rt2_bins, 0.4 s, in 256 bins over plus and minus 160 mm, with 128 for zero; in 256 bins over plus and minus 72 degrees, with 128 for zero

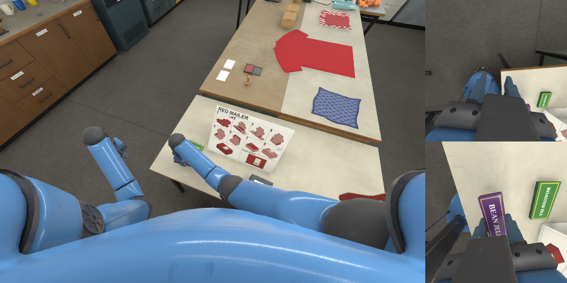R 438 158 883, 0 0 -100, 96 -28 0, 41. L 416 451 988, 7 5 -100, 80 -60 3, 40. Base. Head 0 60. Camera 97 0 1699, 50 0 -87, 0 -100 0

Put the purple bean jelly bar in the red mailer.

0 128 128 140 128 128 128 169 128 128 140 128 128 128 146 128 128 128 128 128
